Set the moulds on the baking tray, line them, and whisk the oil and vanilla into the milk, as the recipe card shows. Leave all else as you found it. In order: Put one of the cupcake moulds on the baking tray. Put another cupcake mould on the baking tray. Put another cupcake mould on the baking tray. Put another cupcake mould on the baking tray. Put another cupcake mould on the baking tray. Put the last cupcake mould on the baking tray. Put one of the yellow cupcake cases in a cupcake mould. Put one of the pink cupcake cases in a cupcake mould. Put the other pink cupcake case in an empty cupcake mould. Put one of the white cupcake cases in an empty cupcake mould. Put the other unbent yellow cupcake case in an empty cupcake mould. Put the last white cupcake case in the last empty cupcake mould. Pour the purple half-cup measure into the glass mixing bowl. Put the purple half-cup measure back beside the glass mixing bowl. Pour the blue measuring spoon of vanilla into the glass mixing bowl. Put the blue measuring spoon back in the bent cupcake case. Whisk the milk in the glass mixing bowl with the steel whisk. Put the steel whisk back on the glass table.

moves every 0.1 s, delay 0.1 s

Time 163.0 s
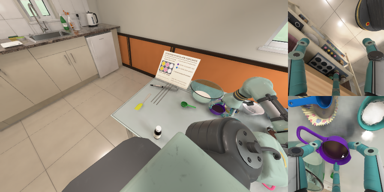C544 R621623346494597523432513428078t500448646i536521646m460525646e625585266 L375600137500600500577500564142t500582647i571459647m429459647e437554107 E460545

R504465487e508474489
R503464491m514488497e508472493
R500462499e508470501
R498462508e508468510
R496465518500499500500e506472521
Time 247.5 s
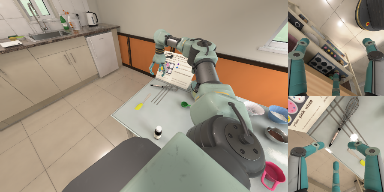C545 R528599414504600498466500406070t500457646i537521645m463522645e562541355 L375600136500600500577500564142t500582647i571459647m429459647e438554107 E460545

hold
hold
hold
hold
hold
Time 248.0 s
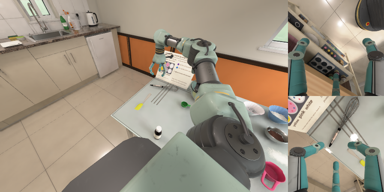C545 R528599414504600498466500406070t500457645i537521645m463522645e562541355 L375600136500600500577500564142t500582647i571459647m429459647e438554107 E460545

hold
hold
hold
hold
hold
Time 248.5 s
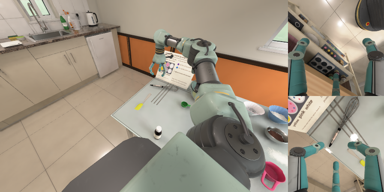C545 R528599414504600498466500406070t500457645i537521645m463522645e562541355 L375600136500600500577500564142t500582647i571459647m429459647e438554107 E460545

hold
hold
hold
hold
hold
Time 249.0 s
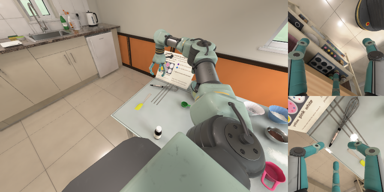C545 R528599414504600498466500406070t500457645i537521645m463522645e562541355 L375600136500600500577500564142t500582647i571459647m429459647e438554107 E460545

done
